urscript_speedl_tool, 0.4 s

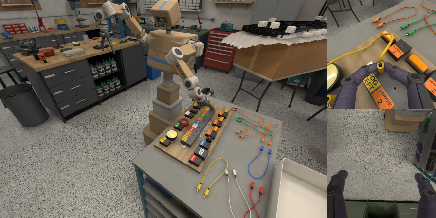R -438 329 1204, -1 100 -2, 80 0 -61, 126, tips 0 -74 146, 0 74 147. L 363 638 867, 69 68 25, 32 2 -95, 6, tips 0 11 145, 0 -12 146. Base. Camera 1551, 0 60 80, 100 0 0

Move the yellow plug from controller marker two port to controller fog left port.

speedl(in_tool([0.000, 0.000, 0.000, 0.00, 0.00, 0.00]), a=5) # right
rq_move(0) # right
set_thumb([0.000, 0.000, 0.000]) # right
set_index([0.000, 0.000, 0.000]) # right
speedl(in_tool([-0.012, 0.000, 0.010, 0.02, -0.01, 0.02]), a=5) # left
rq_move(255) # left
set_thumb([0.000, 0.000, 0.000]) # left
set_index([0.000, 0.000, 0.000]) # left
set_base([0.000, 0.000, 0.000])
